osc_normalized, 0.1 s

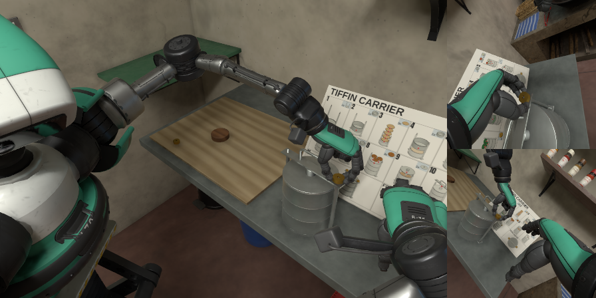R 651 39 277, 8 38 -92, 20 90 39, 96, tips 15 -12 123, 21 106 124, 4 106 125, -13 107 122, -28 104 102. L 609 239 205, 3 1 -100, -99 12 -2, 18, tips 15 -31 124, 24 -65 125, 6 -62 125, -10 -42 57, -22 -41 51. Base. Camera 483 -313 706, -19 78 -60, 98 16 -10

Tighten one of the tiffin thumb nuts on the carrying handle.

[0.000, 0.000, 0.000, 0.000, 0.000, 0.000, -1.00, 0.000, 0.000, 0.000, 0.000, 0.000, 0.000, 0.000, 0.000, 0.000, 0.000, 0.000, 0.000, 0.000, 0.000, 0.000, 0.003, 0.001, 0.001, 0.000, 0.001, -0.037, 0.91, -0.007, 0.056, 0.020, 0.006, -0.037, 0.013, 0.000, -0.019, 0.013, 0.000, 0.000, 0.000, -0.002, 0.007, 0.001, 0.000, 0.000, 0.000]
